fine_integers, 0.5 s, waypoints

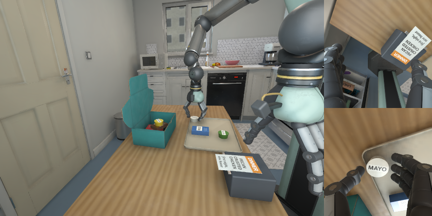R 337 -369 35, 0 -1 -100, -67 74 -1, 51, tips 0 -36 145, 23 34 147, 0 33 147, -23 33 147. L 456 163 158, 0 0 -100, 0 -100 0, 126, tips 0 76 145, 23 -74 147, 0 -74 147, -23 -74 147. Base. Camera 762 340 359, -30 -90 -32, -94 33 -4
33675,-36852,3530,-11217,29332,-100,5127,0,-3575,14530,2303,3374,14660,0,3322,14668,-2303,3321,14715,45633,16280,15787,-31409,2,27,12610,0,7575,14486,2303,-7409,14653,0,-7409,14653,-2303,-7409,14653,0,0,0

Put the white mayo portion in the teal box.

33713,-36848,3085,-11215,29328,-99,3532,0,-2894,14488,2303,2471,14665,0,2650,14674,-2303,2214,14717,45639,16292,15778,-31411,1,39,12610,0,7575,14485,2303,-7409,14653,0,-7409,14653,-2303,-7409,14653,-6,-4,4
